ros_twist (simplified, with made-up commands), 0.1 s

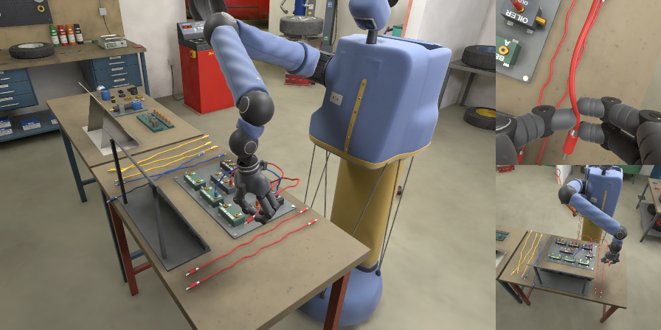R 749 171 171, -17 5 -98, -29 95 10, 0, tips 0 -13 158, 15 7 160, -15 10 159. Base. Camera 1272 783 830, -53 -68 -51, -79 61 1

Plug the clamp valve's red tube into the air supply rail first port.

twist: {linear: {x: -0.054, y: -0.138, z: 0.185}, angular: {x: 0.29, y: 0.01, z: -0.63}}
gripper: {position: 0.000}
thumb: {thumb_x: 0.000, thumb_y: 0.007, thumb_z: -0.011}
index: {index_x: 0.000, index_y: -0.011, index_z: -0.006}
middle: {middle_x: 0.000, middle_y: -0.011, middle_z: -0.011}
cmd_vel: {linear: {x: 0.000, y: 0.000}, angular: {z: 0.00}}
